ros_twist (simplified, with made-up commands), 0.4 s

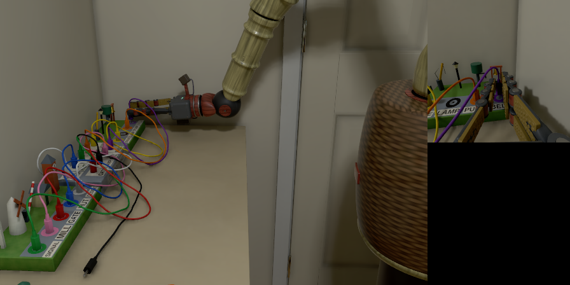R 814 -238 65, 99 3 -11, 3 -100 1, 13. Base. Camera 342 902 433, 19 -91 -36, -98 -20 -1

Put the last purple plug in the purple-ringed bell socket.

twist: {linear: {x: -0.003, y: 0.002, z: -0.023}, angular: {x: 0.00, y: 0.00, z: 0.00}}
gripper: {position: 0.000}
cmd_vel: {linear: {x: 0.000, y: 0.000}, angular: {z: 0.000}}
